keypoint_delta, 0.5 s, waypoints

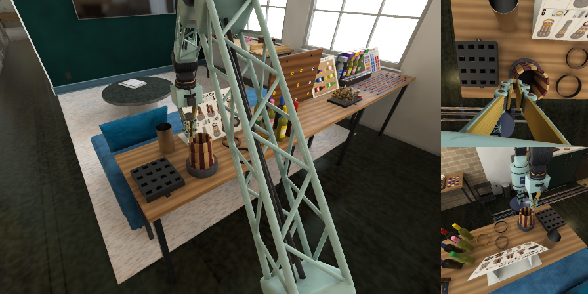R -148 576 890, -1 100 -2, 88 1 48, 9. Base. Camera 810, 0 59 80, 100 0 0

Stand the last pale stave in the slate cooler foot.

R501526499509499506494499497 B500500500
